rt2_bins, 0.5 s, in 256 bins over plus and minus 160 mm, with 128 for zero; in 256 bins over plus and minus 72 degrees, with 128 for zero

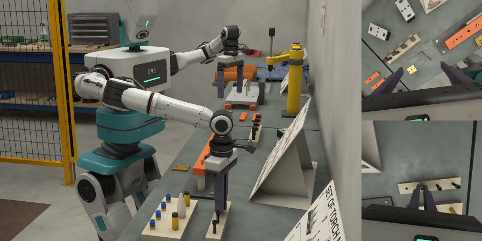R 595 -275 49, 0 0 -100, 8 -100 0, 12. L 283 387 228, 0 0 -100, -14 -99 0, 128. Base. Camera 1136 -1291 649, -53 80 -28, 83 55 -1

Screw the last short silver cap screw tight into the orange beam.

0 126 131 151 128 128 132 255 128 128 128 128 128 128 0 128 128 128
